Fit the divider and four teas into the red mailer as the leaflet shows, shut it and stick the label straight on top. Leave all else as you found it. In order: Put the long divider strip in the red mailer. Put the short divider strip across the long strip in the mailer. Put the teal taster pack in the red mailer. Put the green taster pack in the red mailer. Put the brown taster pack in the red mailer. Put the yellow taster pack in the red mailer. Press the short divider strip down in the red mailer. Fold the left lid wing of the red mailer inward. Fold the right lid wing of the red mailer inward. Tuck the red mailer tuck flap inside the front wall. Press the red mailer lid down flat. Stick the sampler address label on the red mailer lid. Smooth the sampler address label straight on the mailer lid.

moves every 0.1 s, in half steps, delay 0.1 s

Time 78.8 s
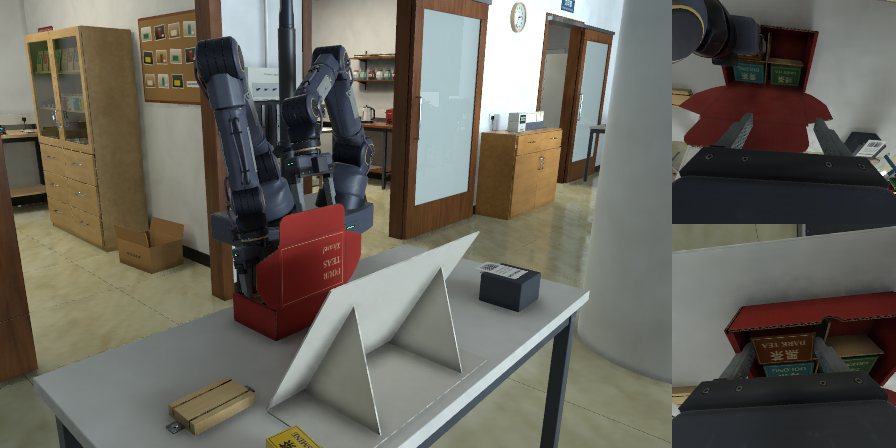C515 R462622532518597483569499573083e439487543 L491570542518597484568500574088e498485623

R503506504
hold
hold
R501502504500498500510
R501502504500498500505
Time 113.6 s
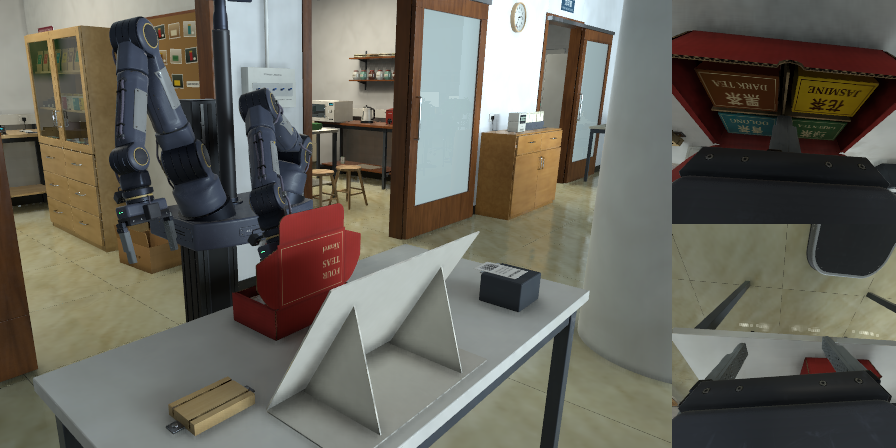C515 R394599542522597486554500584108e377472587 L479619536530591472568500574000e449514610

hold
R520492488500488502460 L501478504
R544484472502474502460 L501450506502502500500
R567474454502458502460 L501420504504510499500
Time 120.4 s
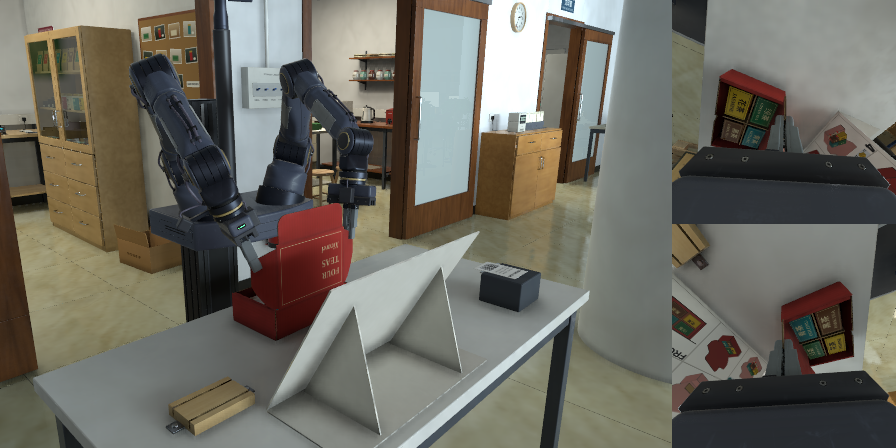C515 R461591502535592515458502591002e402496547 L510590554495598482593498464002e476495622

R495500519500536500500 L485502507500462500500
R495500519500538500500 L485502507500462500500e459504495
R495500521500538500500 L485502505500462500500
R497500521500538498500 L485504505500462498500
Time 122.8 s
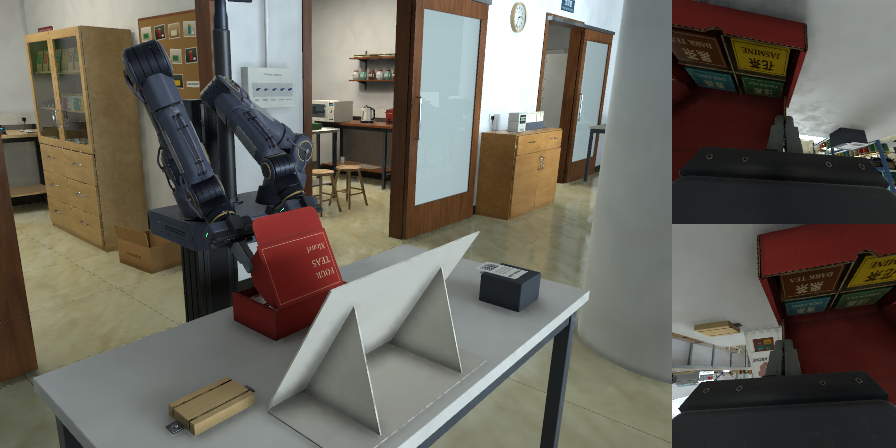C515 R456599521556562445572497570002e396488554 L491598558547577458563503577002e420507629

R490522512483498485500 L486524514485502480500
R490522512483498485500 L486524514483502481500
R492518512486500486500 L490522512485502484500
R495510507 L493512507492500491500
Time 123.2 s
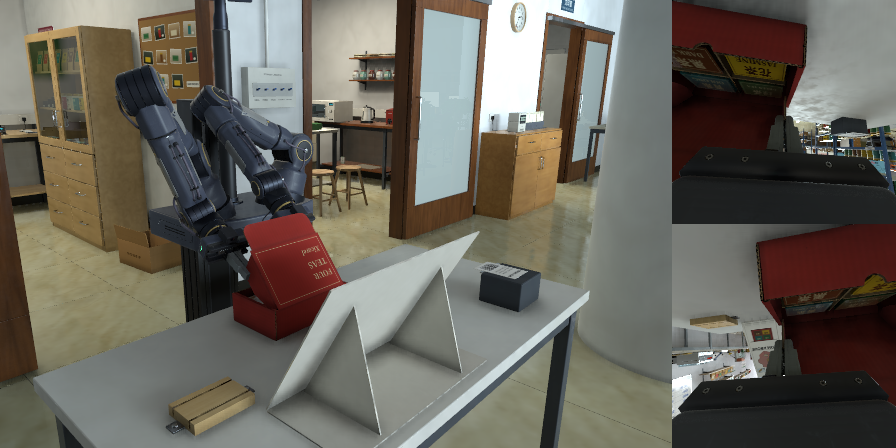C515 R453604524564544437571497570002e396506539 L489603561558562448565503576002e410515632

L497506505
hold
hold
L501502504500500500516
hold
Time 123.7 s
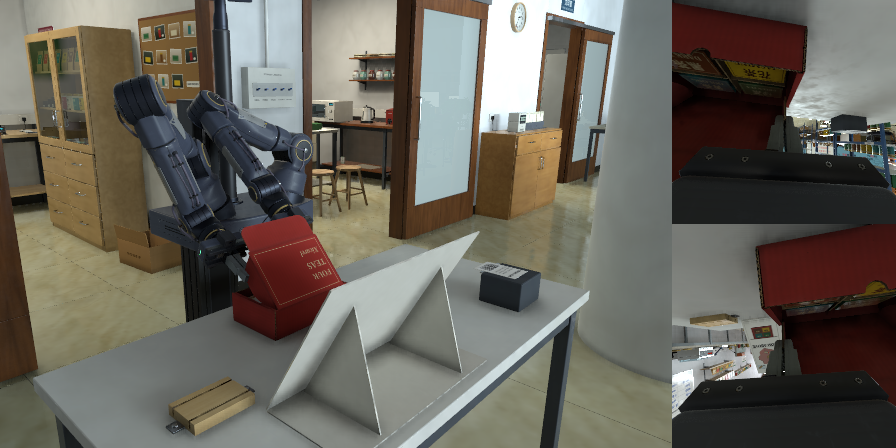C515 R453605524565543437571496570002e396507539 L489603561559561447565503576002e409517632

hold
R501500504
L500502502
hold
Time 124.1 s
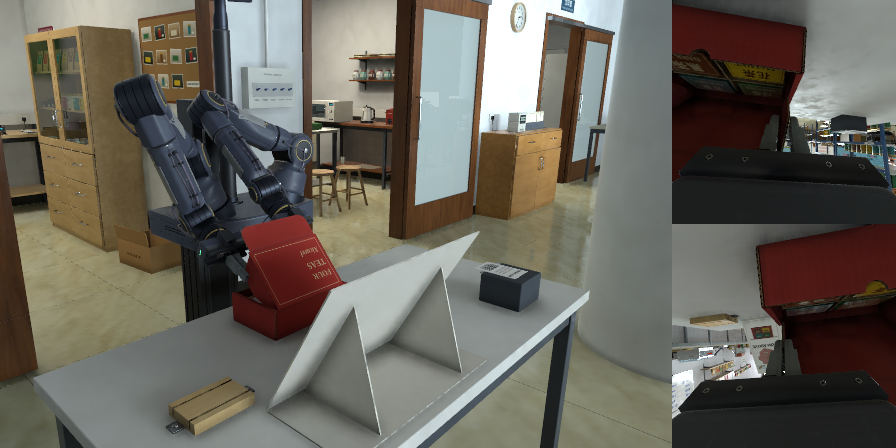C515 R453605524564544437571497570002e396507539 L489603561559561447565503576018e409517632

hold
Le510488496
hold
Le517480495
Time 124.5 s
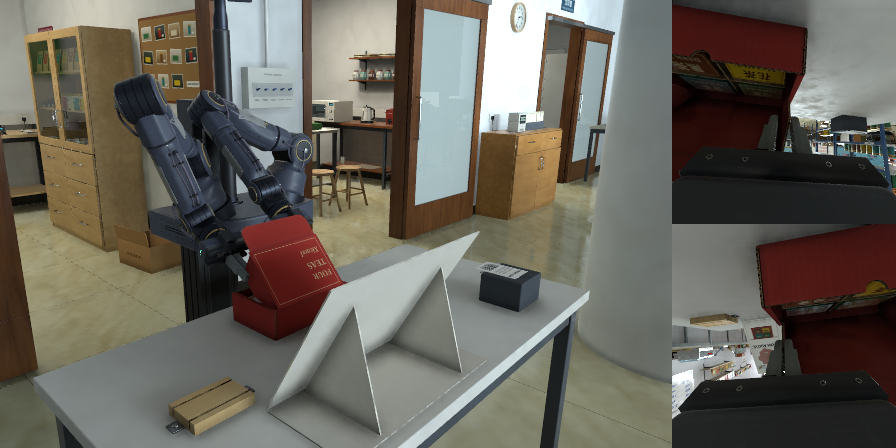C515 R453605524564544437571497570002e396507539 L489603561559561447565503576018e410515631

Le531470491
Le546458486
L497496505e551454489
L486484514e526460510
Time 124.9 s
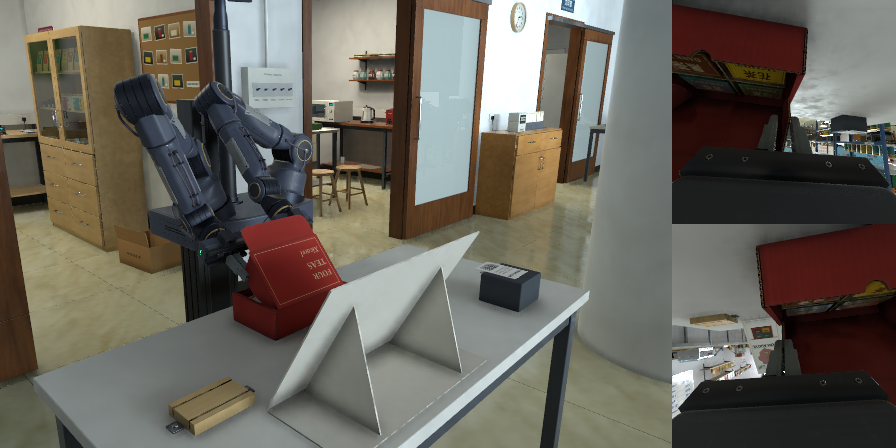C515 R453605524564544437571497570002e396507539 L488604561559561447565503576018e420507629

L474470529500502502500e505458532
L468452542504506501500e503442552
L475440547511514502500e515428564
L509432531519532507500e562412555
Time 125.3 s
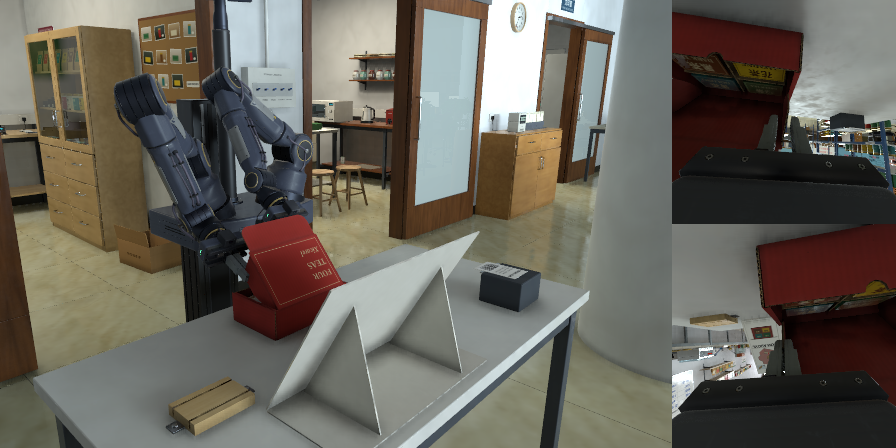C515 R453605524564544437571497570002e396507539 L484598566558562447566502575018e420499635

L542430511530548509482
L541430481532558511500
L516424451530564511500e562466510
L478440429526562510500e538492486
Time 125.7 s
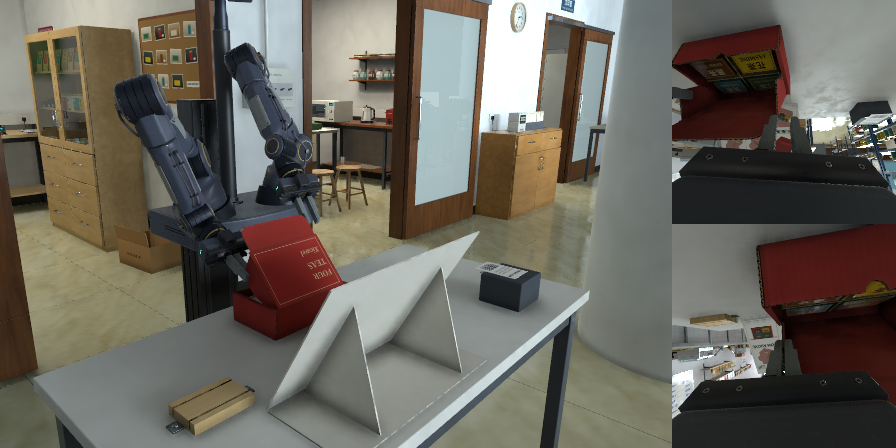C515 R453605524564544437571497570002e396507539 L489581566531577445590495543010e439481645

L445464416520556509500e531510466
L430488422514548510500e526518459
L436502444508536509500
L443516475503524506500
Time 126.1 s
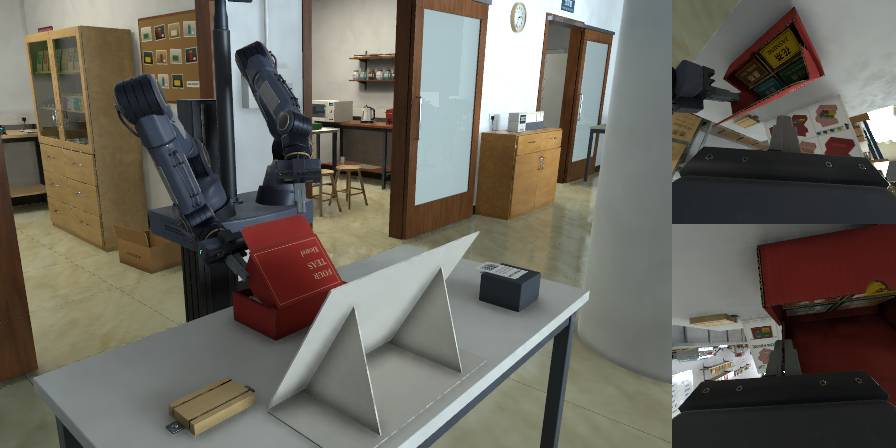C515 R453605524564544437571497571002e396507539 L478574549504586450600498505000e444484638

L456528505500510502500
L465536524
L468540528
L476544524
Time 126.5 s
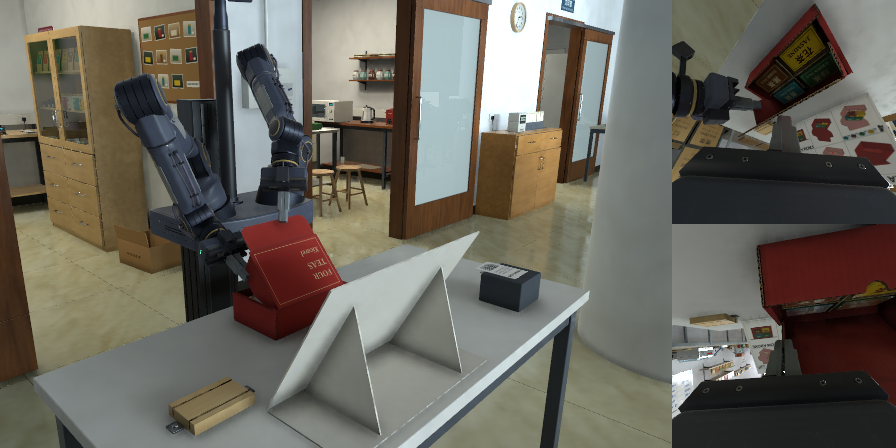C515 R453605524564544437571497571002e396507539 L470580549500587450600499498000e444484638

R500500502502500502500 L479552522
L488552514
L497544507e512514476
L499518504e502510486
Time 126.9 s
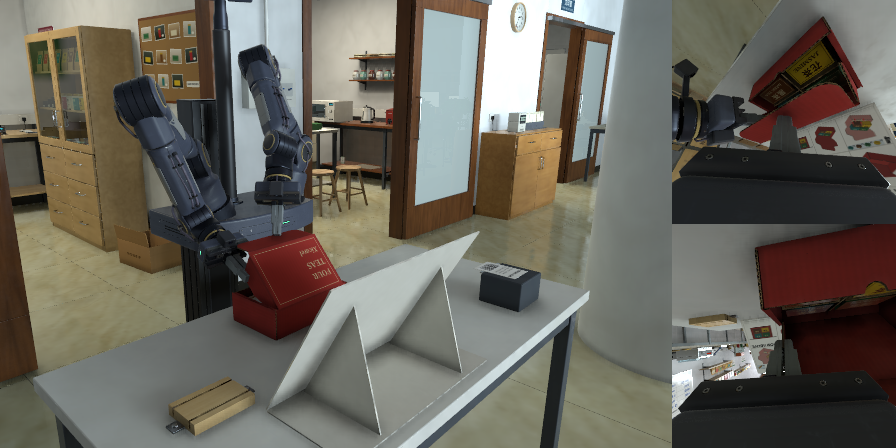C515 R453605524565543437570496571002e395508538 L466589552500586449600499498000e446485636

L497494507e490500502
L495482509e488496510
L495482507e488498510
L497488507e491500506
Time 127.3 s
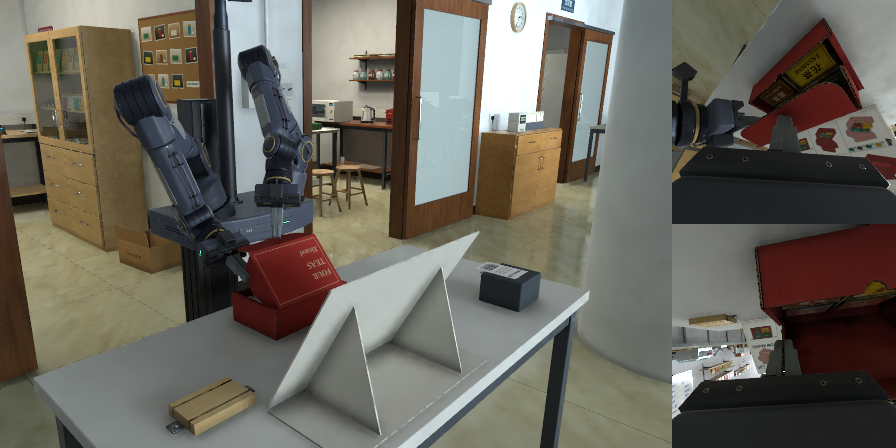C515 R453605524565543438570496571002e395507539 L466589552500586450600499498000e445485636

L501494504
hold
hold
R500500502500500502516
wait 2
